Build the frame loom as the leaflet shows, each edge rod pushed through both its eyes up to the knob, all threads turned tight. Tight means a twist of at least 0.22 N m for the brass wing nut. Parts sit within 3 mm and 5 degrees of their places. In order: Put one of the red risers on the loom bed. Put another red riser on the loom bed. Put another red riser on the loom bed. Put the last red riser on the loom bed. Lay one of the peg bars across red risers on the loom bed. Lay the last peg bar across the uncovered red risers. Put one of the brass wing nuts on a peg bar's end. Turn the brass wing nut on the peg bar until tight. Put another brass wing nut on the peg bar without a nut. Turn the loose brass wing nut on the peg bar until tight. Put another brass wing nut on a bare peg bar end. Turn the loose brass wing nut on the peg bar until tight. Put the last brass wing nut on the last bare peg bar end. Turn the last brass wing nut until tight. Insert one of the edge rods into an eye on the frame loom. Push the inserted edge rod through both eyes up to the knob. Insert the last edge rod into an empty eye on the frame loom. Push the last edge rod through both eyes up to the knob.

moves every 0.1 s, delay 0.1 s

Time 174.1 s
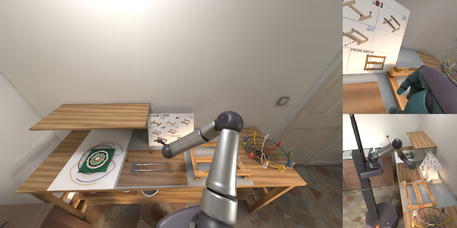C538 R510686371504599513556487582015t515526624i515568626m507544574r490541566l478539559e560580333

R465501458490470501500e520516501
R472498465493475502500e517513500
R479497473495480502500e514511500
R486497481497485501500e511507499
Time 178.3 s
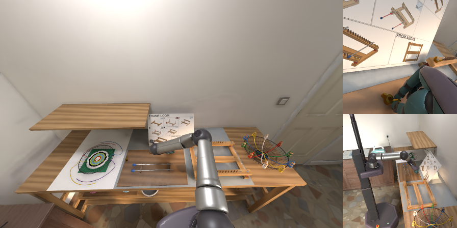C538 R495719395509599508573488567000t515538625i516553626m506544574r490540566l479539559e541620349

hold
Rt500507498i501493498m500500497r500500497l501500497
Rm500500497r500500497
Rm500500497l501501498
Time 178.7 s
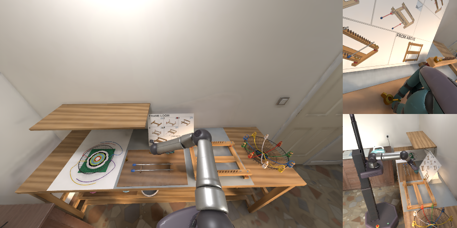C538 R495719395509599508573488567000t515538624i517552625m507544571r491540563l479539557e541620349

Rt501507498m500500497r500500497l500500498
hold
Rm500500497r499501498l500500498
R501491499
R501475499e508486498
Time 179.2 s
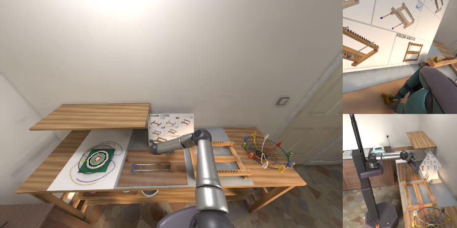C538 R495719395509599508573488567000t515538624i517552626m507544567r490540559l479539554e541619349

R508462492500502500500m500500498r500501499l500501499
R519457481500505500500
R532461468500508500500
R541468460500511500500r500501499l500501499
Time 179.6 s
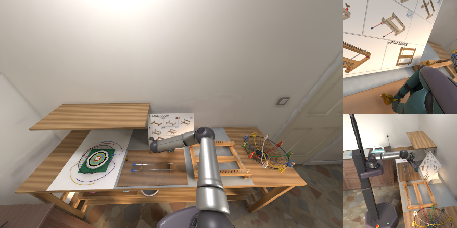C538 R498707392509599508575488565000t515538624i517552626m507544564r490541558l478541553e547610347

R546474455500512500500e539477486
R548477453500513499500e541479484
R549479452500513499500
R550481452500514499500
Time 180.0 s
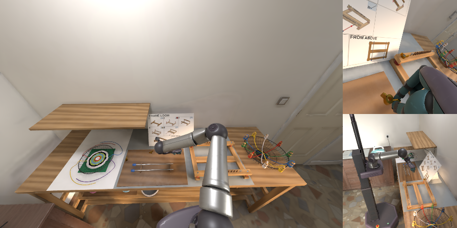C538 R512698378510599507583488554000t515538624i517552626m507544564r490542557l478541552e560602342

R550485451499514500500
R550489451499514500500e538485477
R550493451500513500500e538489476
R550496450500513499500e538491475
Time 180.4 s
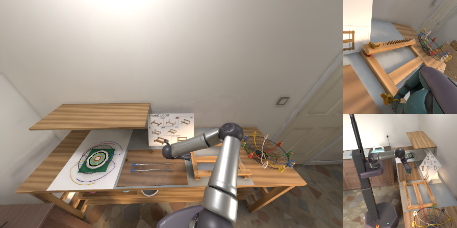C538 R528694362511599506590488541000t515538624i517552626m507544564r490542557l478541552e572597335

R549500451500513499500e535493475
R547505454500513499500e532497476
R538512463500512500500
R524518475499510500500
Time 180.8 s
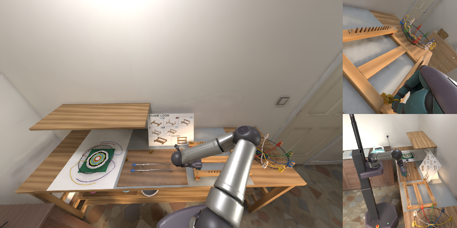C538 R544694347512599505595487528000t515538624i517552626m507544564r490542557l478541552e583595327

R511519487499507500500
hold
hold
hold
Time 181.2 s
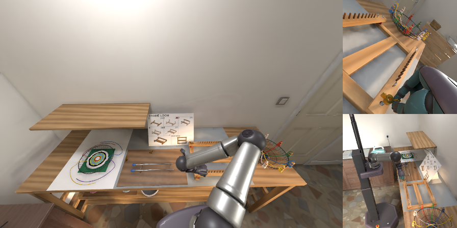C538 R548699343512599503597487520000t515538624i517552626m507544564r490542557l478541552e584599327

hold
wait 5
R500502499502500501500
R500504499504500502500
R500506499
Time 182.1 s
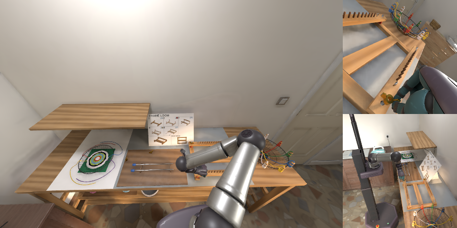C538 R548700343512599504597488520000t515538624i517552626m507544564r490542557l478541552e584599327

R500505499
R500503500
R500502500
hold
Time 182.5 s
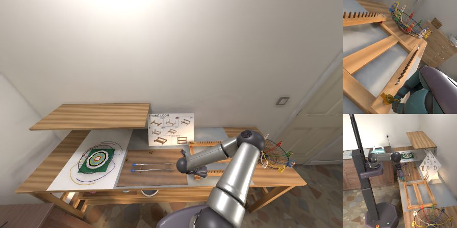C538 R548702343511599506597488520000t515538624i517552626m507544564r490542557l478541552e585600327

R501501498
R500501498
hold
R499501499
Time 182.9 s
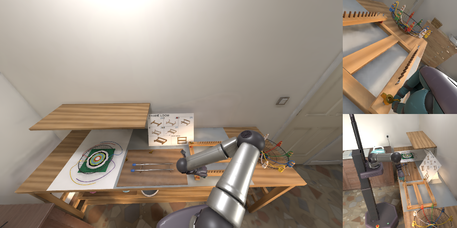C538 R548702343511599506597488520000t515538624i517552626m507544564r490542557l478541552e584600328

R500501499
R500501499
hold
hold
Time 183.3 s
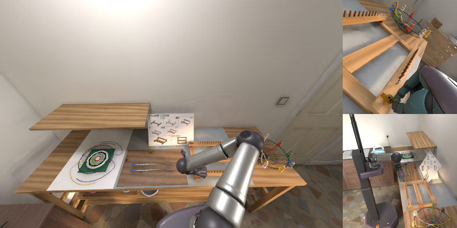C538 R548703343511599506597488520000t515538624i517552626m507544564r490542557l478541552e584601328

hold
R500501500
R500502500
R500503500
R500503499500501500500
R498502499500509500500e501511503
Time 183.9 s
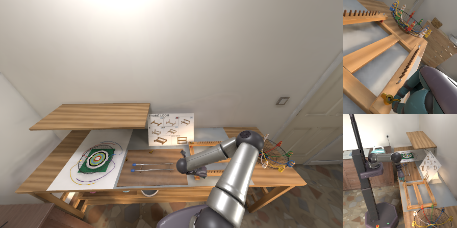C538 R548703343511599506597488520000t515538624i516552626m507544564r490542557l478541552e584601328

R497501499500521500500e497511506
R494500499500539500500e489508511
R492500500500555500500e481499514
R489500501500567500500e484501512
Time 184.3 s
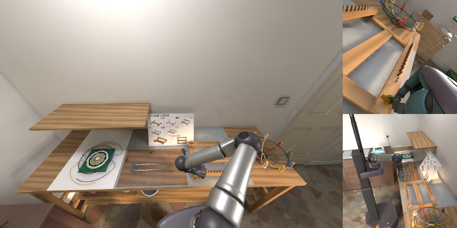C538 R547704343512599503599488494000t514539624i516553626m507544564r490542557l478541552e581604331

R488500503500572500500t503506498e497510505
R489500505500574500500e511518497
R491500507500575500500e521522490
R494500509500575500500e527521484
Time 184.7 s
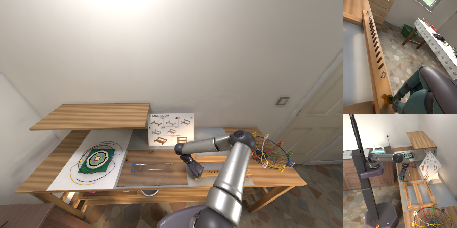C538 R544704343511599494565488425000t515539624i516553626m507544564r490542557l478541552e582608331

R496500509500571500500e530518479
R497500507500551501500
R499500504500529501500
hold
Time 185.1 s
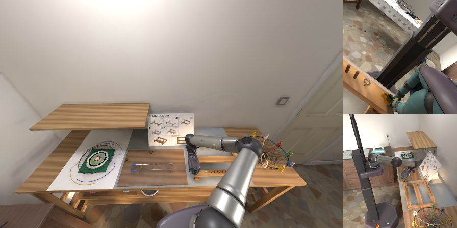C538 R542704346505599488500488401000t515539624i516553626m507544564r490542557l478541552e590612326

hold
hold
hold
Rt501503499i501496499
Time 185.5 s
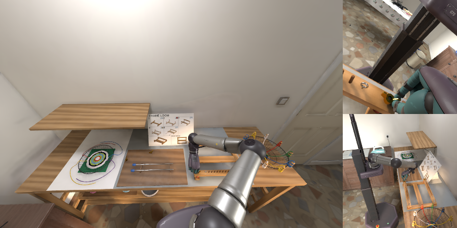C538 R542704346503599488495488401000t516539624i516553626m507544564r490542557l478541552e590612325

Rt499500500i500499500
Rt500498500i500502500
Rt500496500i499504500
Rt500488500i498513499m500500503r500500502l500500502
